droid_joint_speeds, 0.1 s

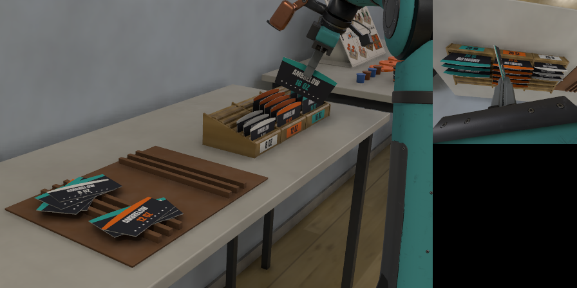R joints 62 9 86 21 74 -82, 471 -610 158, 40 -2 -92, -25 96 -13, 0. Camera 16 602 430, 48 -81 -34, -86 -51 2

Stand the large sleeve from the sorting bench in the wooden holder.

[-0.16, 0.43, -0.72, -0.52, 0.58, -0.92, 1.00]
